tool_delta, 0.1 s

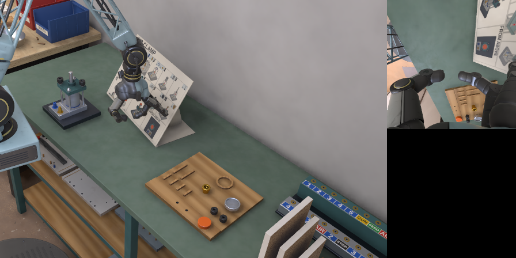R -128 1033 1363, -1 100 0, 88 1 48, 28, tips 0 -27 157, 30 124 157, 0 24 160, -30 124 157. Camera 1187, 6 61 79, 100 -10 0

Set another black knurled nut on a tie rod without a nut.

R445518507499499503501t500500500i500499501m500500501r500500500
